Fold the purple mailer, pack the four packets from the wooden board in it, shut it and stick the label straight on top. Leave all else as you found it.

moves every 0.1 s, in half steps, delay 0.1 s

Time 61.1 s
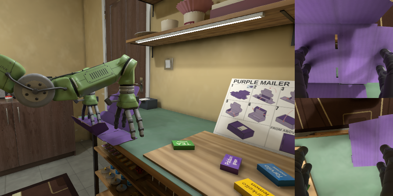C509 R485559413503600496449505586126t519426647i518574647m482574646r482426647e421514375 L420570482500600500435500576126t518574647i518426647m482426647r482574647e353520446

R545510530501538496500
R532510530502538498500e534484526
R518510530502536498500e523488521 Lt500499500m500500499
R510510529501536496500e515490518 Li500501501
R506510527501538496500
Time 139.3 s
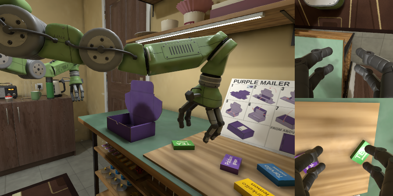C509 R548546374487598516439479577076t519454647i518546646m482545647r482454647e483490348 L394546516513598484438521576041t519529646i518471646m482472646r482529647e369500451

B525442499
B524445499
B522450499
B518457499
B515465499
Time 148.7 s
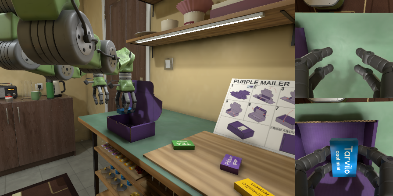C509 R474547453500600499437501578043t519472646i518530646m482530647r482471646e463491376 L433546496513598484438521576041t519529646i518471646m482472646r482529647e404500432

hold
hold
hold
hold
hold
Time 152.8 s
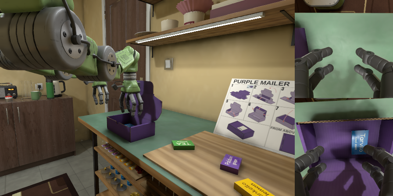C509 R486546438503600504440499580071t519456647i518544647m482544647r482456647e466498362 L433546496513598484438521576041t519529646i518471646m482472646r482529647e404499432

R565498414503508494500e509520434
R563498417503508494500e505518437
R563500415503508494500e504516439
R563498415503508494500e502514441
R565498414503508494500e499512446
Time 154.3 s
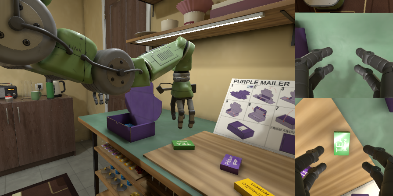C509 R535545401505600506496494600071t519456647i518544647m482544647r482456647e479501343 L433546496513598484438521576041t519529646i518471646m482472646r482529647e404499433

hold
hold
hold
hold
R500534498496500503500t500503500i500497500m500497500r500503500
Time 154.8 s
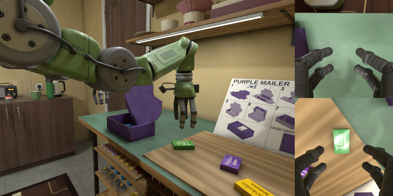C509 R536545401506600506497494600071t519456647i518544647m482544647r482456647e479501343 L433546496513598484438521576041t519529646i518471646m482472646r482529647e404499433

R499564496493500507500t500505500i500495500m500495500r500505500
R499572496493500509500t500505500i500495500
R500566498495500507500t500505500i500495500m500495500r500505500
R500560498496500503500t500505500i500495500m500495500r500505500
R500550498t500505500i500495500m500495500r500505500
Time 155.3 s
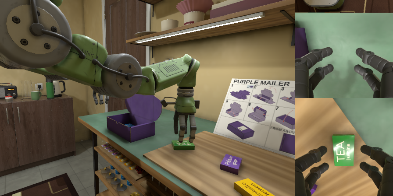C509 R536562401499600500497500600058t519464647i518537647m482538647r482463647e482505345 L433546496513598484438521576041t519529646i518471646m482472646r482529647e404499432

R499536496t500505500i500495500m500495500r500505500
R499524496t500505500i500495500m500495500r500505500
R498514498t500505500i500495500m500495500r500505500
Rt500505500i500495500m500495500r500505500
Rt500501500i500499500m500494500r500505500
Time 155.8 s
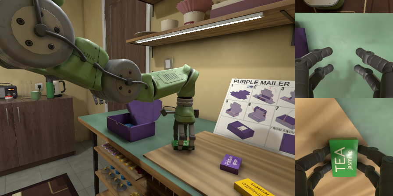C509 R535568400500600500497500600046t519470647i518531647m482531647r482470647e481507345 L433546496513598484438521576041t519529646i518471646m482472646r482529647e404499433

Rt500503499i500495499m500495499r500504499
Rt500509498i500487497m500488497r500512497
R500498498t500515496i500480494m500481494r500519494
R502476498t500515496i500479494m500479494r500521494
R500452498m500480494
R499432496
R495422497502498498500
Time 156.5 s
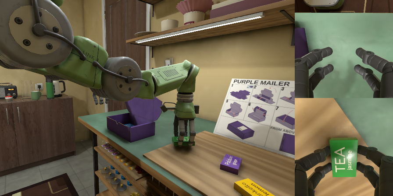C509 R535560400500600500497500600042t519472647i518529646m482529646r482471646e481503345 L433546496513598484438521576041t519529646i518471646m482472646r482529647e404499433

R485430496503486495500
R473450496503474494500
R465474495503468492500
R463492495503468490500
R465500495503468490500e471522482 Le500492502
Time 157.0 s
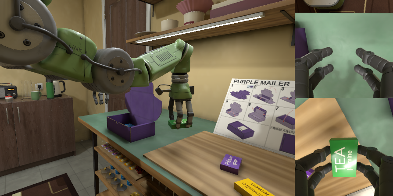C509 R530546400507600504477498597042t519472647i518529646m482529646r482471646e474503340 L433546496513598484438521576041t519529646i518471646m482472646r482529647e404499433

R465502497503466492500
R462502499501466492500
R456502504501466492500
R446504518501466496500
R438504535500470498500
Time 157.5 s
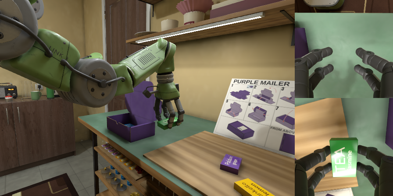C509 R519546401513599509448499585042t519472647i518529646m482529646r482471646e467508335 L433546496513598484438521576041t519529646i518471646m482472646r482529647e404499433

R437504553496480503500
R439504567495490507500
R440502575495496509500
R442502575493500509500
R442502575493500509500
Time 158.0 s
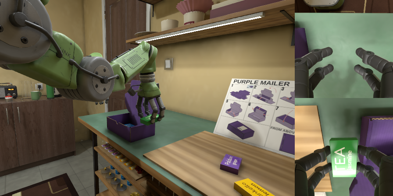C509 R502546418509599506437501577042t519472647i518529646m482529646r482471646e467503347 L433546496513598484438521576041t519529646i518471646m482472646r482529647e404499433

R442502575495500511500
R442502575495500511500
R445502568495500509500
R466502543
hold
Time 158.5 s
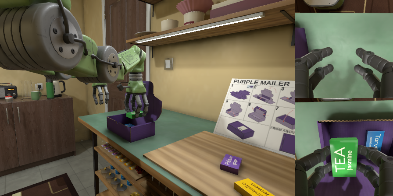C509 R486547438501600499437501577042t519472647i518529646m482529646r482471646e467496364 L433546496513598484438521576041t519529646i518471646m482472646r482529647e404499432

R501500496502500502500
hold
hold
R500538500
R500576502
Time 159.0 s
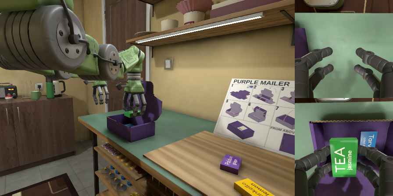C509 R486547439500600500437500577042t519472647i518529646m482529646r482471646e467497364 L433546496513598484438521576041t519529646i518471646m482472646r482529647e404499432

R500588500500502500500
R502582498
R501562496
R499540496
R499520496
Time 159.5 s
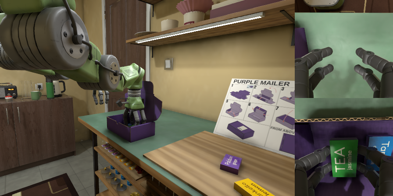C509 R486567439500600499437500578042t519472647i518529646m482529646r482471646e467503364 L433546496513598484438521576041t519529646i518471646m482472646r482529647e404499432

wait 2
Rt500511497i500485496m500485496r500515496
Rt500504499i500495499m500495499r500505499
Rt500499500i500501500m500501500r500499500
Rt500499500i500501500m500501500r500499500
Rt500498500i500501500m500501500r500499500
Rt500498500i500502500m500502500r500498500
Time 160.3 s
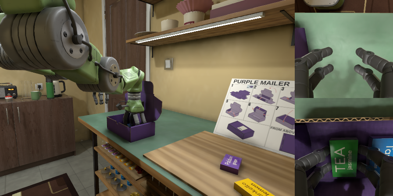C509 R486569439500600500437500578046t519470647i518532646m482531646r482469646e467504364 L433546496513598484438521576041t519529646i518471646m482472646r482529647e404499432

Rt500494500i500505500m500505500r500495500
Rt500489500i500511500m500511500r500489500
Rt500489500i500511500m500511500r500489500
Rt500490500r500492500
hold
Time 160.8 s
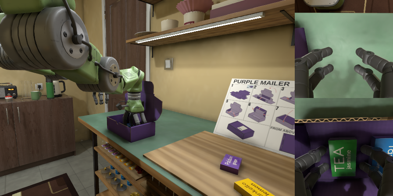C509 R486569439500600500437500578068t519458647i518542646m482542647r482459647e467504364 L433546496513598484438521576041t519529646i518471646m482472646r482529647e404499432

Rt500496499
R500498498
R500476498e500496502 Le501492504
R499450496t500502500
R501426496 Le500502502
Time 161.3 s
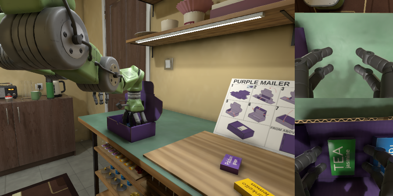C509 R486565439500600500437500578076t519453646i518544646m482544646r482456647e467503363 L433546496513598484438521576041t519529646i518471646m482472646r482529647e404499432

R507414489t500503501
R524428466502498498500
R541450444503498494500
R552472426505496493500
R559486419505496491500
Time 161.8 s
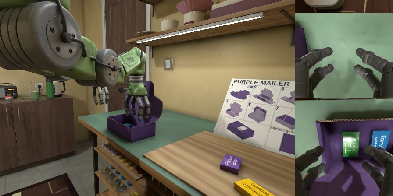C509 R492547431503600503436500577072t519456647i518544646m482544646r482456647e467501354 L433546496513598484438521576041t519529646i518471646m482472646r482529647e404500433

R559494417503496492500
R559496417503498492500
R561498419505498491500
R564498420503496494500
R568498424501494494500
